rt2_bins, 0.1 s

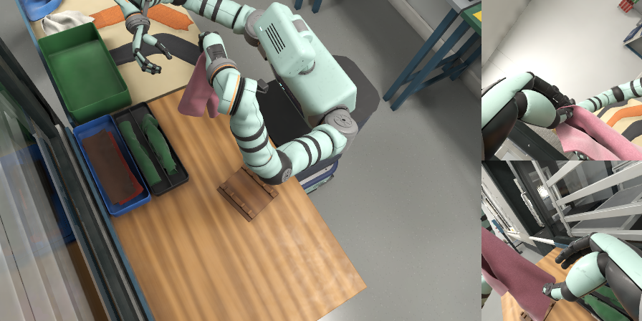R 548 -122 1127, -47 83 -29, 87 50 0, 35, tips 13 16 104, 18 63 106, 4 64 106. L 483 6 1277, -2 -62 -79, 14 78 -61, 0, tips 14 -38 103, 20 -44 105, 4 -42 104. Base. Camera 741 506 1938, -27 -31 -91, -87 49 8

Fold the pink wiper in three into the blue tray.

0 125 130 130 128 128 128 162 128 130 128 128 127 128 128 128 128 128 128 128 128 128 128 255 128 128 128 128 128 128 128 128 128 128 128 128
